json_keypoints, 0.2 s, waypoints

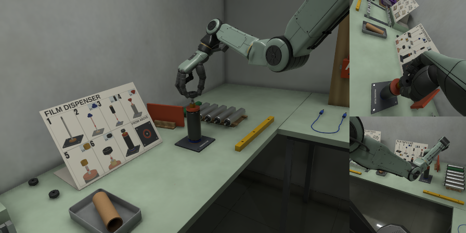R 581 367 230, 0 0 -100, -19 98 0, 32, tips 20 29 148, 31 81 150, 8 80 150, -13 51 67. Camera -444 449 538, 93 0 -37, -3 -100 -8
{"arm": {"points": [582.0, 367.0, 350.5, 586.4, 341.4, 230.5, 576.6, 392.4, 230.5], "thumb": [19.6, 29.3, 148.4], "index": [30.9, 80.7, 150.1], "middle": [8.1, 80.0, 149.7], "ring": [-13.4, 51.3, 67.2]}}

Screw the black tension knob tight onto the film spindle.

{"arm": {"points": [582.0, 368.3, 345.5, 585.1, 350.0, 225.6, 577.9, 386.3, 225.5], "thumb": [22.2, 60.0, 138.7], "index": [28.6, 64.6, 145.6], "middle": [7.6, 65.6, 144.5], "ring": [-13.3, 50.9, 67.4]}}
